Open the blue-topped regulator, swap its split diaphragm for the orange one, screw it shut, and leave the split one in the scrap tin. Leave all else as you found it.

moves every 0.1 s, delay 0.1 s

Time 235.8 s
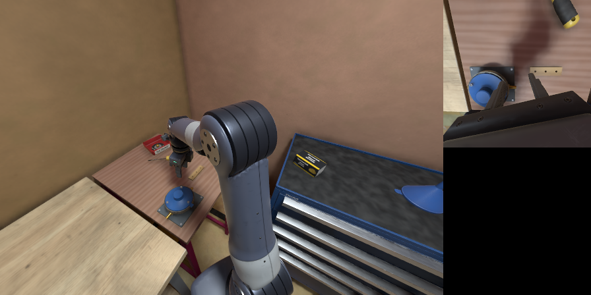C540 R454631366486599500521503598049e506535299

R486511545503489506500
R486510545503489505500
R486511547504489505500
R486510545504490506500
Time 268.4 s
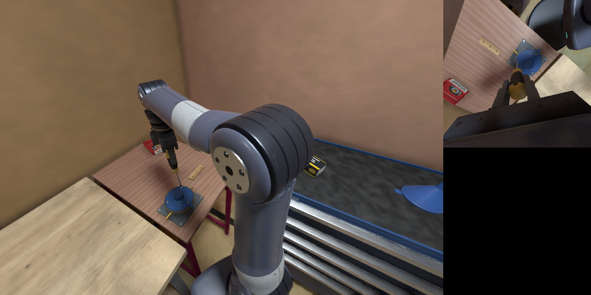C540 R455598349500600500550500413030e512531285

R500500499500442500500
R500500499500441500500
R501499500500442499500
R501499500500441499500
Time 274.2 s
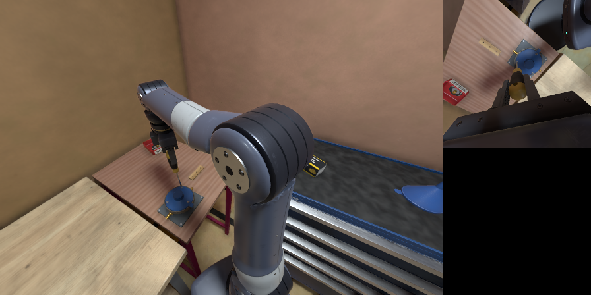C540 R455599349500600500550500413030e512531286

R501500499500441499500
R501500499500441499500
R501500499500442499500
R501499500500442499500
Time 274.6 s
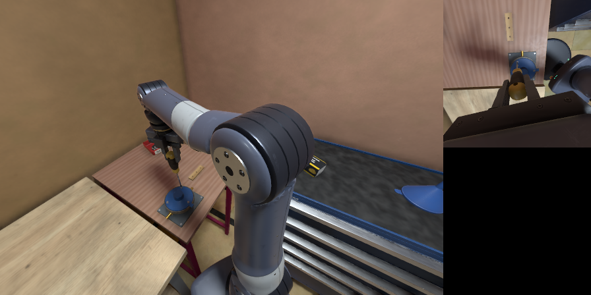C540 R455599349500600500599500484030e512531285

R501499500500442499500
R501500499500442500500
R501500499500442500500
R501499499500442499500
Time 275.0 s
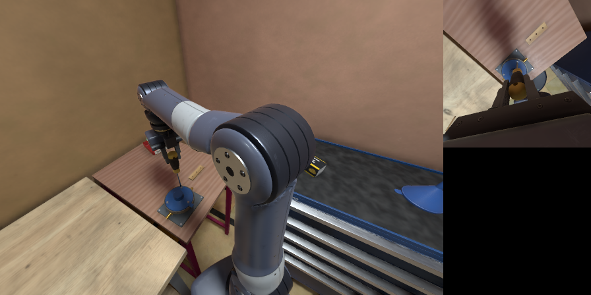C540 R455599349500600500576500566030e512531285

R501499500500441499500
R501500500500442499500
R502500500500441499500
R502500500500442499500
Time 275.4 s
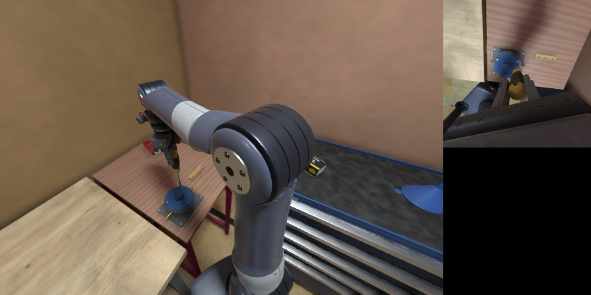C540 R455599349500600500497500600030e512531285

R501499500500442500500
R501499500500441500500
R501499500501441499500
R501500500501441499500
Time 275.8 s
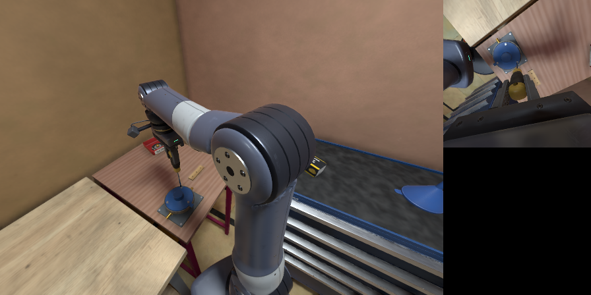C540 R455599349500600500422500562030e512531285

R501500500500445499500
R502504500500466500500
R501507500
R501505500500498500500
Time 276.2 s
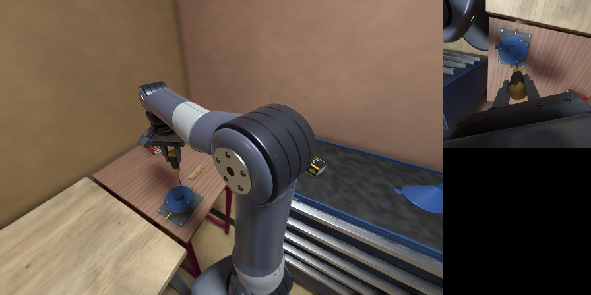C540 R456600349500600500400500503030e512531285

hold
R501503500
hold
R501503500500504500500
R501503500500525500500
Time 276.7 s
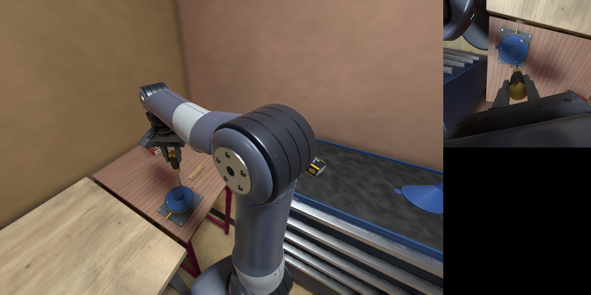C540 R456600349500600500400500503030e512531285

R501503499499547501500
R500503499499557501500
R500503499499560501500
R500503500499559501500
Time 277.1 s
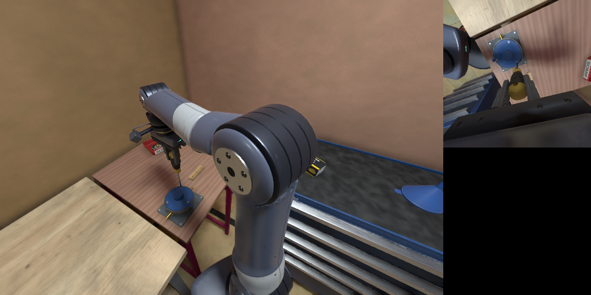C540 R455600349500600501423500564030e512531285

R500503500499561501500
R500503500500561501500
R500503499500560501500
R500503500500560501500
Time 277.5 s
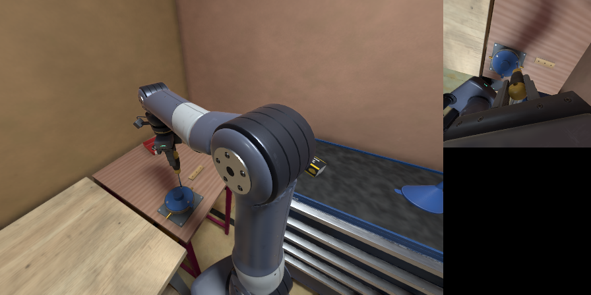C540 R455600349500600501502499600030e512531285

R500503500499559501500
R500503501500559501500
R500503501500561501500
R500504501500561501500
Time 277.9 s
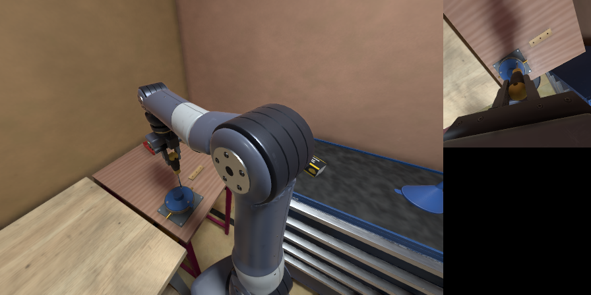C540 R455600349501600500578499563030e512531285

R500504501500560501500
R501504501500560501500
R501504501500558501500
R501500500500500500500
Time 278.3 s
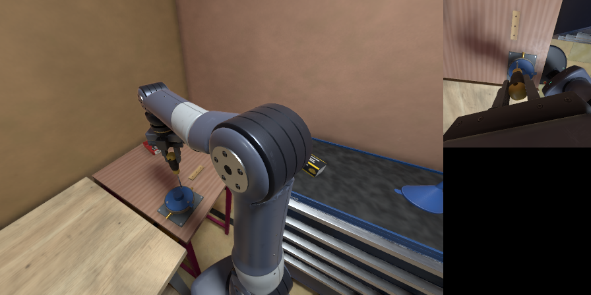C540 R455600349500600500598500481030e511531286

hold
hold
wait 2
R501499500
R501493500
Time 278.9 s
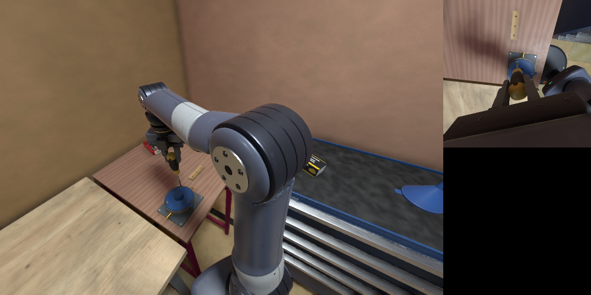C540 R455600349500600500600499491030e511531286

R501487500500496500500
R501486498500477500500
R500490496500456500500
R499491494500446500500
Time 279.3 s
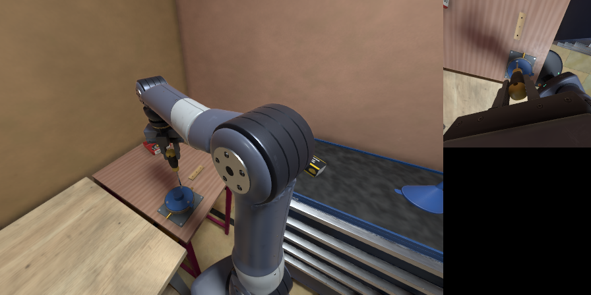C540 R455596349500600500599500515030e512531285

R498491493500444500500
R498492491500445499500
R497493489500444499500
R497494488500444500500
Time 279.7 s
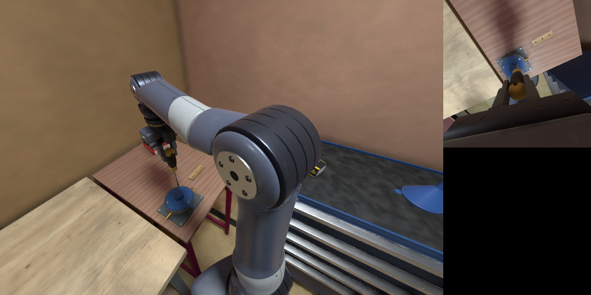C540 R454592345500600500555500583030e513531284

R496494488500445500500
R496495487500444499500
R496497487500445499500
R496499487500445500500
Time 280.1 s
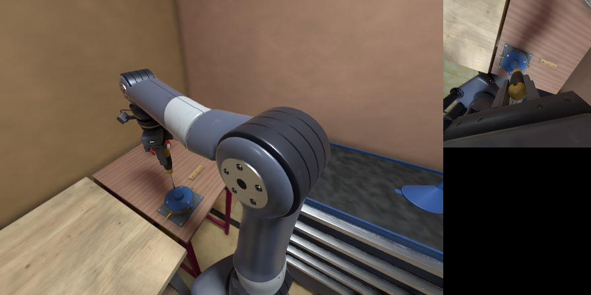C540 R452590340501600500475500597030e514530281

R496500488500444500500
R496501489500444500500
R497502490500443500500
R497503491500443500500
